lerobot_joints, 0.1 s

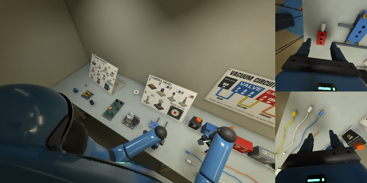R joints 10 3 110 0 -113 35, 436 -278 162, 0 0 -100, 71 70 0, 54. L joints -39 -3 99 0 -96 -58, 344 6 66, 0 0 -100, 99 -11 0, 66. Torso joints 845. Base. Camera 99 34 916, 57 28 -77, 44 -90 0
{"right_j1.pos": 9.9, "right_j2.pos": 2.7, "right_j3.pos": 109.9, "right_j4.pos": 0.0, "right_j5.pos": -112.5, "right_j6.pos": 35.5, "right_grip.pos": 57, "left_j1.pos": -38.5, "left_j2.pos": -3.1, "left_j3.pos": 98.7, "left_j4.pos": 0.1, "left_j5.pos": -95.6, "left_j6.pos": -58.0, "left_grip.pos": 70, "t1.pos": 844.6, "forward.pos": 0.0, "left.pos": 0.0, "turn_left.pos": 0.0}

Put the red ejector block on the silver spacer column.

{"right_j1.pos": 9.9, "right_j2.pos": 2.7, "right_j3.pos": 109.9, "right_j4.pos": 0.0, "right_j5.pos": -112.6, "right_j6.pos": 35.5, "right_grip.pos": 57, "left_j1.pos": -38.4, "left_j2.pos": -3.1, "left_j3.pos": 97.0, "left_j4.pos": 0.1, "left_j5.pos": -93.9, "left_j6.pos": -57.9, "left_grip.pos": 54, "t1.pos": 844.6, "forward.pos": 0.1, "left.pos": 0.0, "turn_left.pos": 0.0}
